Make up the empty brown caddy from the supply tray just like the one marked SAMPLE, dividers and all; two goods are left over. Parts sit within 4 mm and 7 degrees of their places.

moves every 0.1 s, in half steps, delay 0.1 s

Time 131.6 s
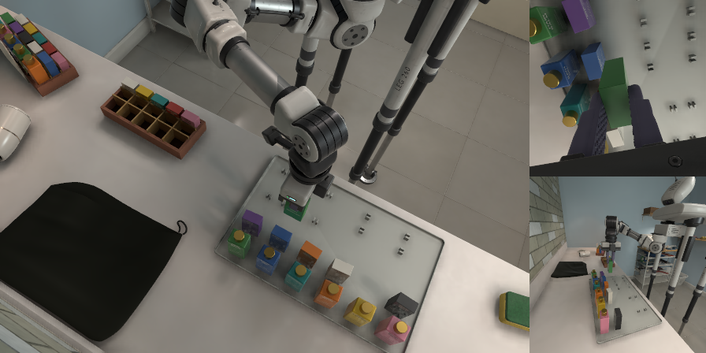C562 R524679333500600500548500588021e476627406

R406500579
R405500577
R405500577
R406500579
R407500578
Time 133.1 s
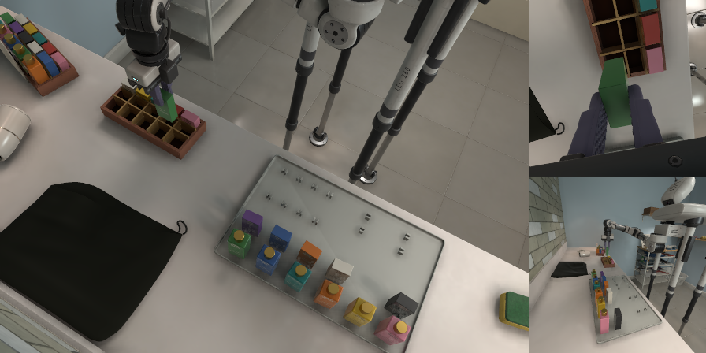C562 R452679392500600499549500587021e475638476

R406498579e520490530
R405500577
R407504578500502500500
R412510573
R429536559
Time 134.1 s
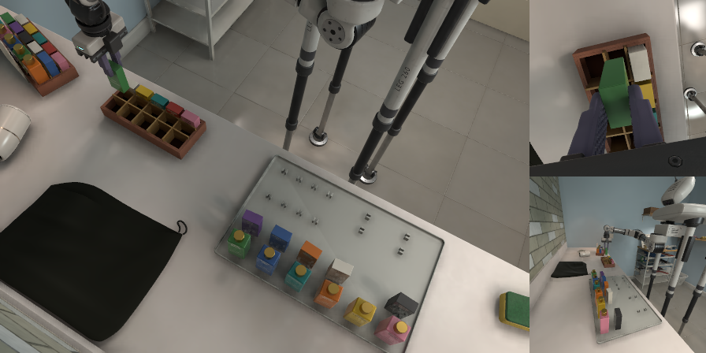C562 R419691418500600499550501586021e479644485

hold
hold
R501516497
R501532497
R500536500
R498528501
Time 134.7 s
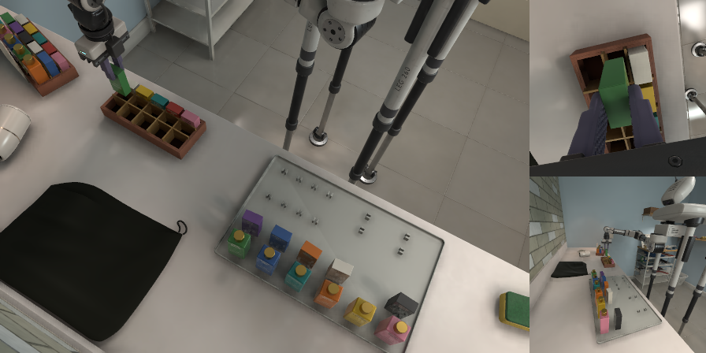C562 R419694418500600499550501587021e479646485

R501528502
R502532499
R500534500
R500534500
R500530500
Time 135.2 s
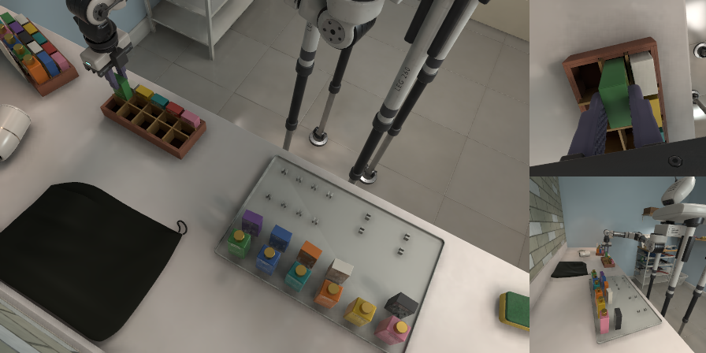C562 R419702418500600499550501586021e479650486

R500524500
R500512500
hold
hold
R500500500500500500512
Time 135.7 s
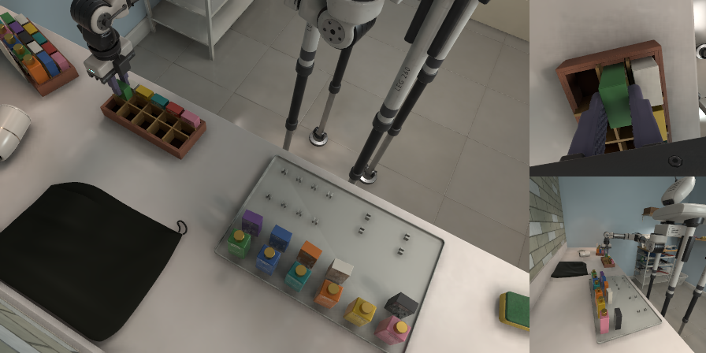C562 R419707418500600499550501586021e479652486

hold
hold
hold
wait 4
R500488500
R500470500
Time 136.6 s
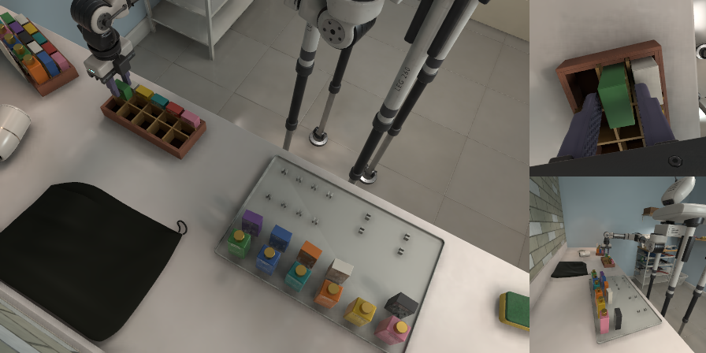C562 R419707418500600499550501586033e479652486

R502440499
R507422492
R528422472
R551438446500498500500
R570464427502496499500
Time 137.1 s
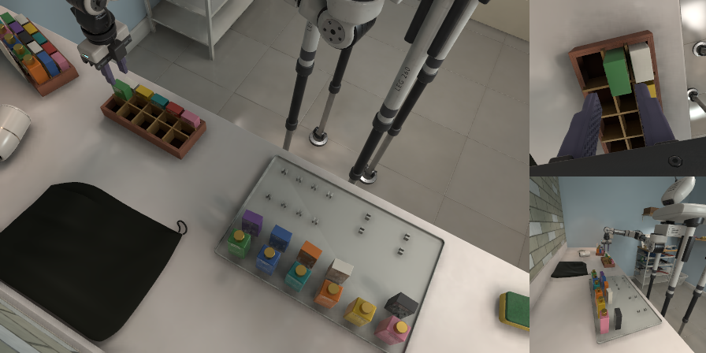C562 R421693416500600499550501586033e479645485

R579488418502496499500
R583498416
R582500414500496500500
R583500416
R584500415499496498500
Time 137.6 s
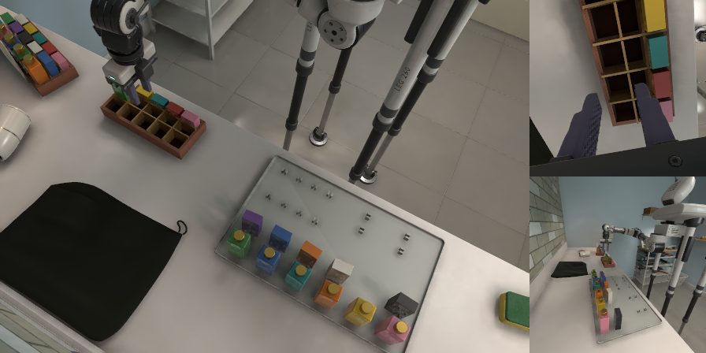C562 R441688396499600500548500588033e476640479

R583500416
R582500414499496498500
R583500414
R583500414500496500500
R583500416
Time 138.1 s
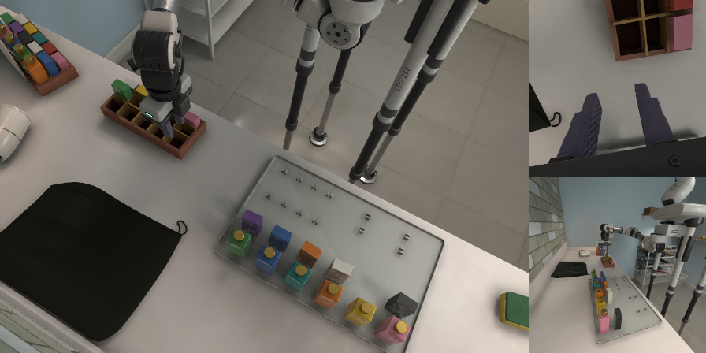C562 R462688375500600500545500589033e471637464

R583500416500496500500
R583500416
R583500416497496499500
R583500416
R583500416500496500500
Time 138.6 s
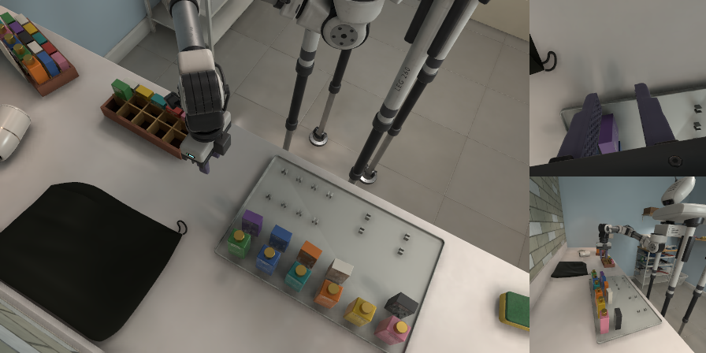C562 R483688354500600501543500590033e468634443

R583504416500496500500
R578514421
R559540440
R537562463500498500500
R516562483
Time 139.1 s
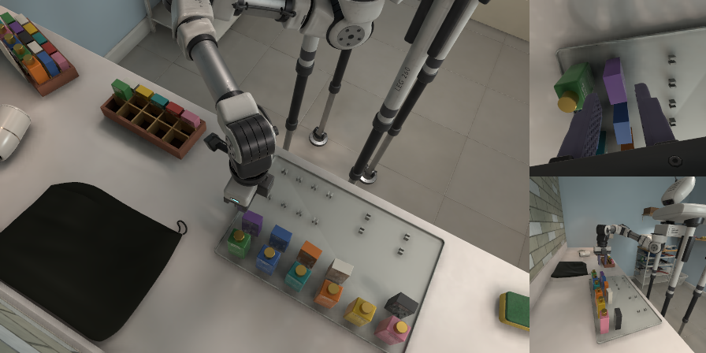C562 R503692334500600501541499591033e470633418

R504544495
R500520500
hold
hold
R500510500
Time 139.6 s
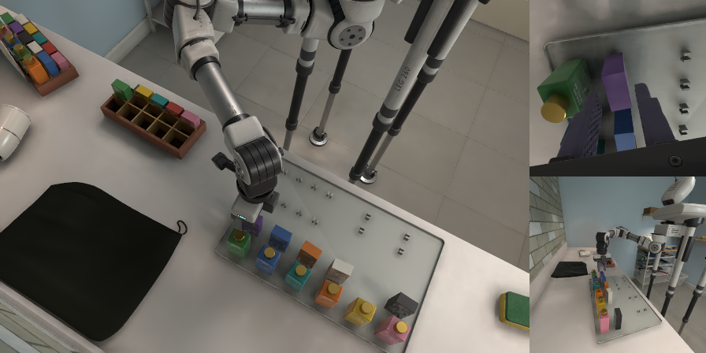C562 R505701332500600501540499592033e469638415

R500520500
R500530500
R500530500
R500524500
R500514500
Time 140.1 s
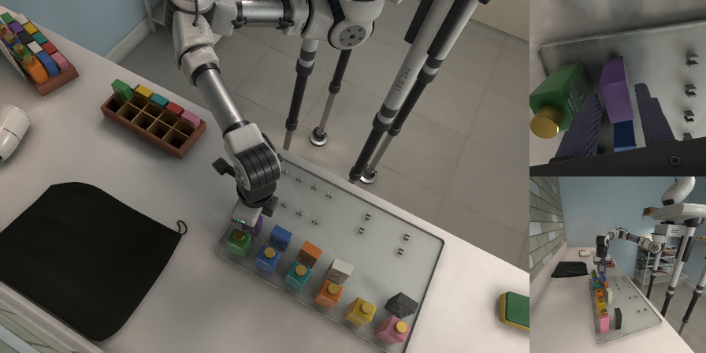C562 R505707332500600501540499592033e469640414

R500508500
hold
R500500500
R500498500500500500467
hold
R500500500
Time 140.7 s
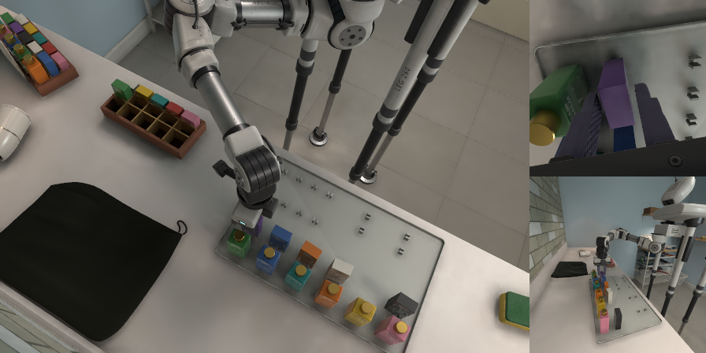C562 R505708332500600501540499592033e469641414

hold
hold
hold
hold
hold
R500488500
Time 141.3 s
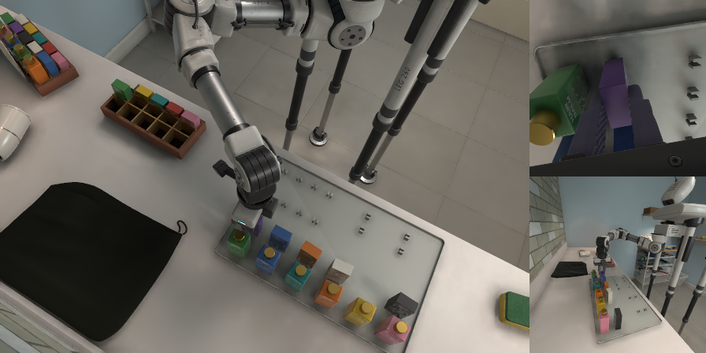C562 R505708332500600501540499592021e469641414

R498472501
R493446508
R482428518
R460430541500502500500
R439448564500504500500
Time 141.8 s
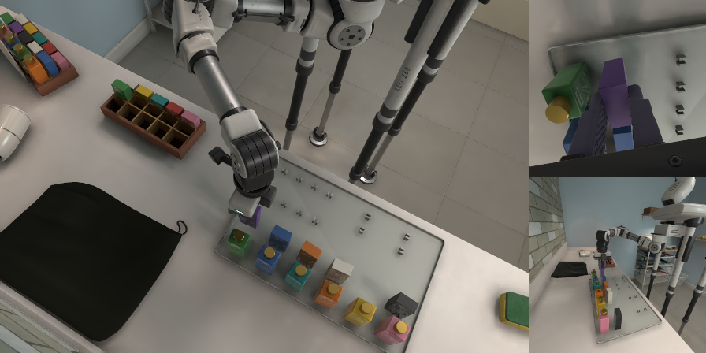C562 R503697335500600501540500592021e469636417

R426464579500504500500
R424474583
R424478583500504500500
R424480583
R422478584502504499500
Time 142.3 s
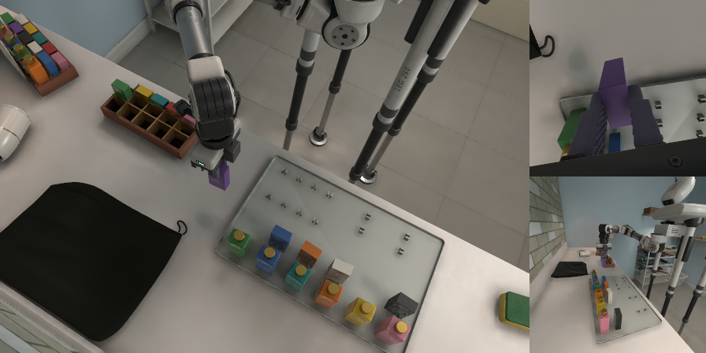C562 R484689354500600500543500590021e468633441

R422478584502504499500
R422478584
R424478583501504502500
R423478585
R422478584500504500500
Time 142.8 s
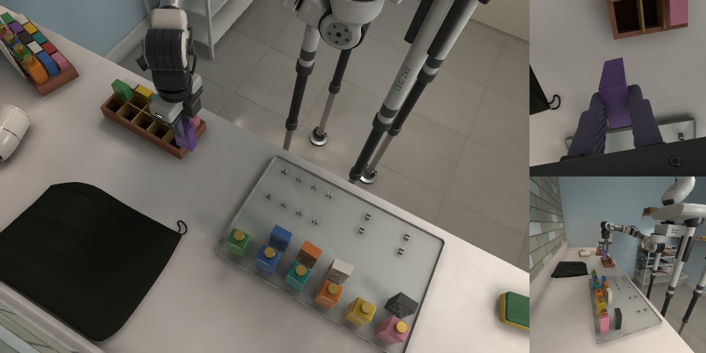C562 R464683375500600500546500589021e471634463

R422478584
R424480583500504500500
R424480583
R424480583501504502500
R422482584503504501500
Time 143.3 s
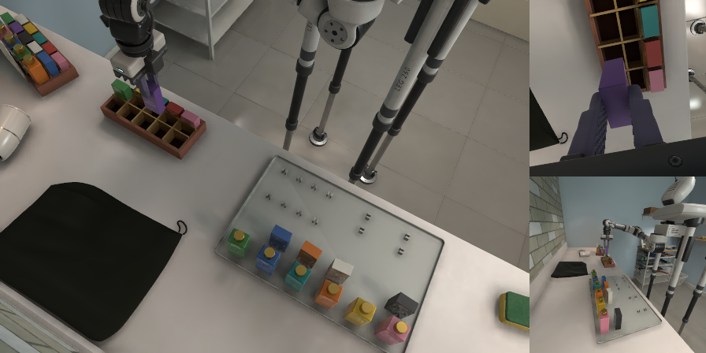C562 R442677398500600500548500588021e478636480

R426490579
R442522562500502500500
R460550541
R480556522
R493540508
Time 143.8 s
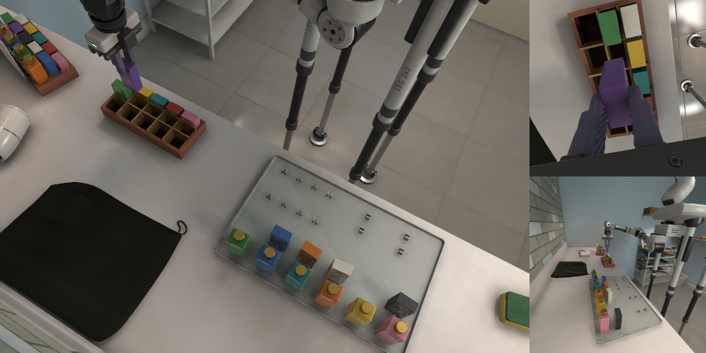C562 R429682412500600500550500587021e480639485

R500520500
hold
hold
hold
R502518499
R502538499
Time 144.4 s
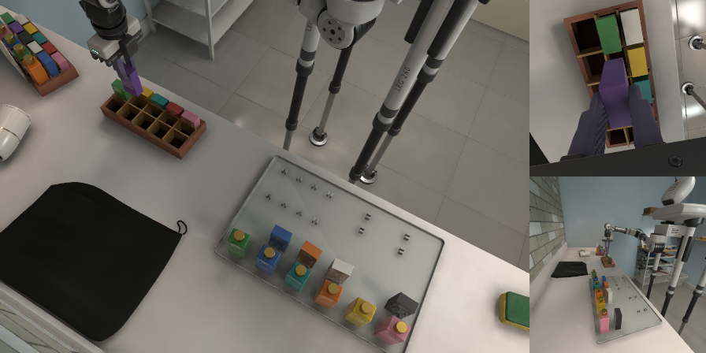C562 R429686412500600500550500587021e480642486

R500550500
R500548500
R500538500
R500528500
R501528502
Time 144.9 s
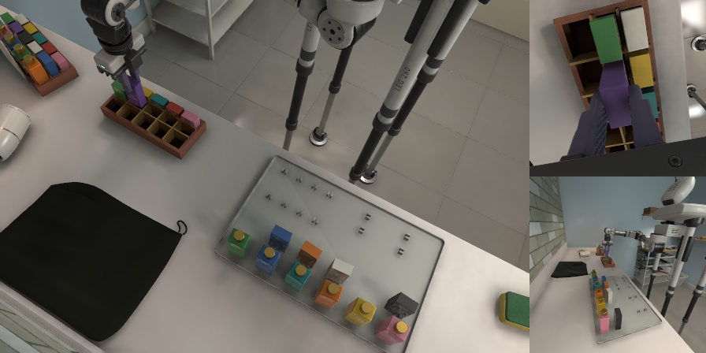C562 R429697412500600500550500587021e480647487

R500532500
R500534500
R500534500
R500530500
R500524500
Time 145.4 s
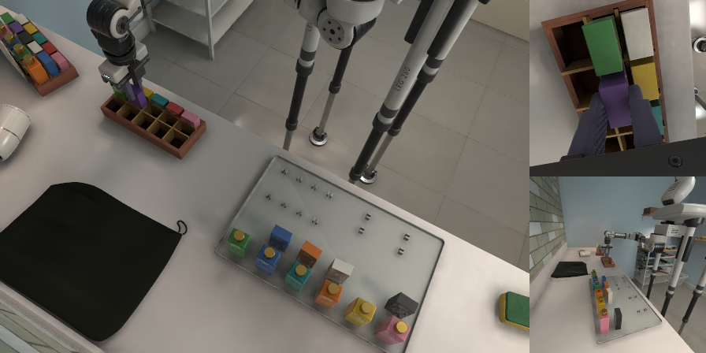C562 R429705412500600500550500587021e480651487

hold
R500504500
hold
hold
R500500500500500500512
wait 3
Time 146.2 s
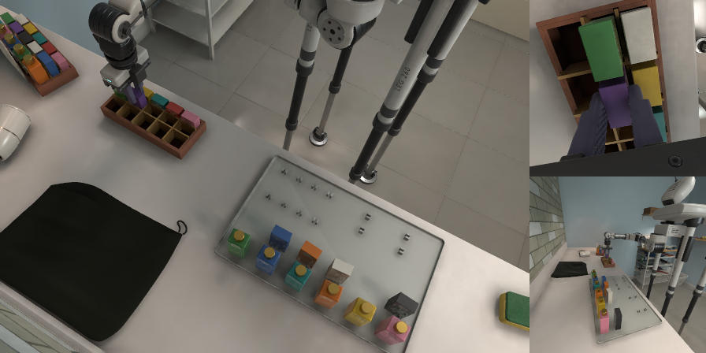C562 R429707412500600500550500587021e479652487

hold
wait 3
R500488500
R500470500
R502440499
R510418493
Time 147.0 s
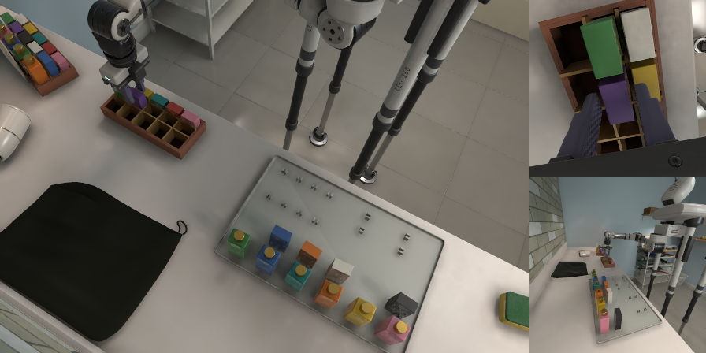C562 R429705412500600500550500587033e480651487

R533420472
R560440451500502500500
R582468432
R590488426
R593498422
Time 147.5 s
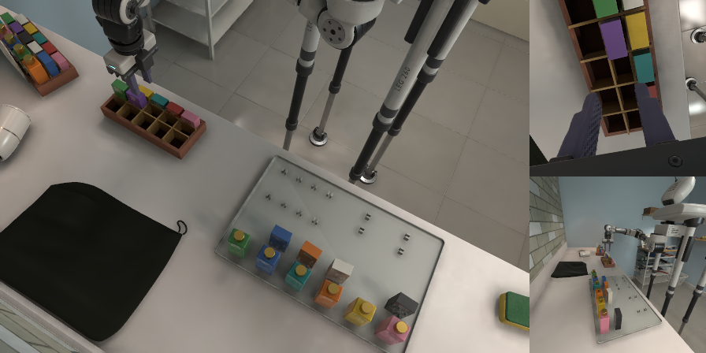C562 R440689404500600500551500586033e479642484

R593500424
R593500424500502500500
R593500424
R593500424
R593500422499500498500
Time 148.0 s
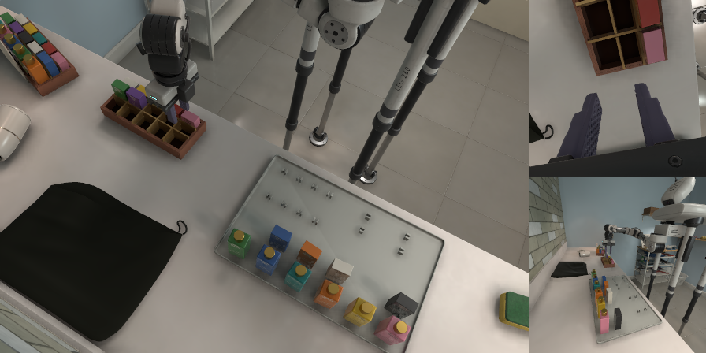C562 R464688385499600501551500586033e474638474

R593500424
R593500424499502498500
R595500423
R593500424
R593500424
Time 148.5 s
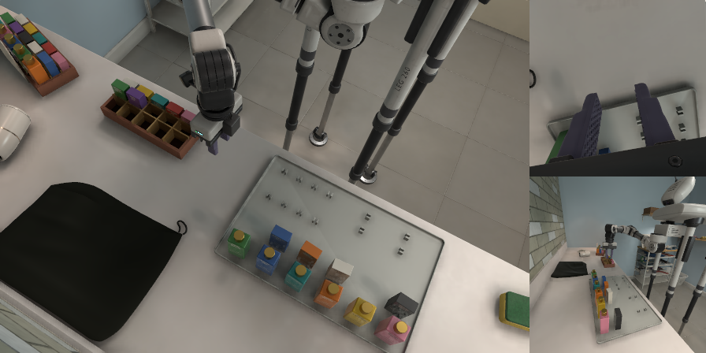C562 R488688366500600501552499585033e469633454

R593500424
R593498424
R593498424497502499500
R593500424e518494387
R593500424500502500500e517520381
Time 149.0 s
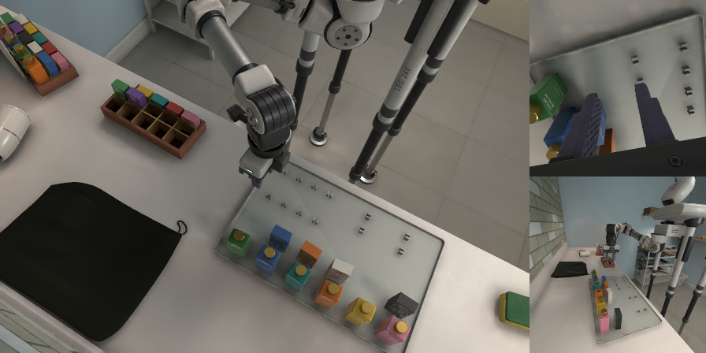C562 R512688347500600501553500585033e470629427

R593500422e525524379
R593500424
R593500424
R593500424
R593500424497502499500
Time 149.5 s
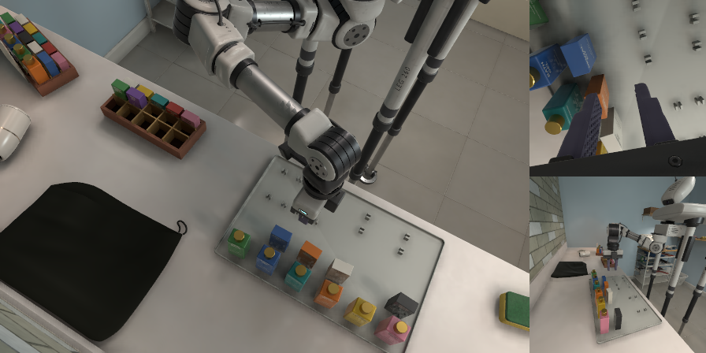C562 R535688328500600501553499584033e478631397

R592500425
R592500425
R593500424
R593500424500502500500
R593502424
